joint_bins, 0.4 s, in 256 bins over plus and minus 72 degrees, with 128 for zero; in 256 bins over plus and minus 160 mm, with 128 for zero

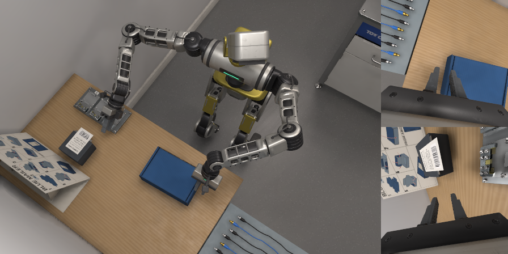R joints 77 78 -78 106 -124 48 -48, 553 -402 129, 76 -3 -64, -64 2 -76, 30. L joints 117 25 -118 82 -81 59 56, 592 113 161, 42 -8 -90, -1 -100 8, 24. Torso joints 388. Base. Camera 868 271 1615, -32 -21 -92, -50 87 -3

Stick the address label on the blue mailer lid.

122 135 128 108 145 107 103 69 129 124 126 126 126 133 128 57 128 128 128 128
